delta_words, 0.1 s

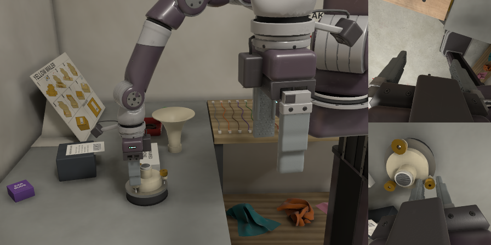R -142 499 911, -1 100 0, 13 0 -99, 28. L 109 204 451, 1 100 0, -10 0 100, 94. Base. Camera 1399, -1 36 93, 100 3 0

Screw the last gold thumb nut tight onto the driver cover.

R away 1 tipnear 1 cw 18 close 13 L right 0 tipaway 0 B500500500
